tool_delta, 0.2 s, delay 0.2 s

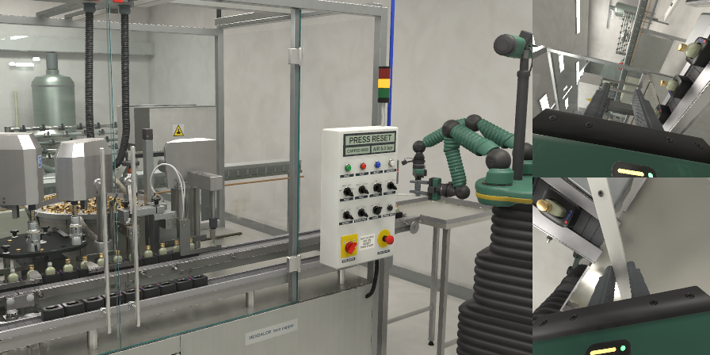R 846 599 3321, 0 100 0, 10 0 100, 23. L 755 516 3065, -78 0 62, 0 100 0, 40. Base. Camera 1693, 0 15 99, 100 0 0

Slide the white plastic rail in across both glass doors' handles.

R525455493500501465477 L500500500500500500500 B500500500
